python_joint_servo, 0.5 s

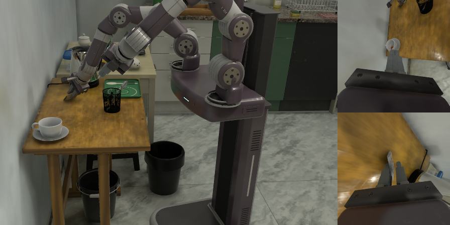R joints 22 46 35 75 73 -25 51, 521 -469 787, 31 -56 -77, 38 -67 64, 17. L joints -5 -6 35 106 75 38 7, 455 16 1056, 39 -64 -66, -72 23 -65, 0. Torso joints 664. Base. Camera 696 1346 1512, -32 -85 -41, -94 33 4
right.servo_j([0.376, 0.797, 0.602, 1.311, 1.270, -0.445, 0.887])
right.gripper.move(0.017)
left.servo_j([-0.096, -0.111, 0.606, 1.845, 1.307, 0.669, 0.130])
left.gripper.move(0.000)
torso.move(0.664)
base.move(0.000, 0.000, 0.000)

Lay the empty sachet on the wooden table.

right.servo_j([0.360, 0.762, 0.631, 1.332, 1.254, -0.456, 0.920])
right.gripper.move(0.030)
left.servo_j([-0.094, -0.112, 0.608, 1.845, 1.311, 0.671, 0.125])
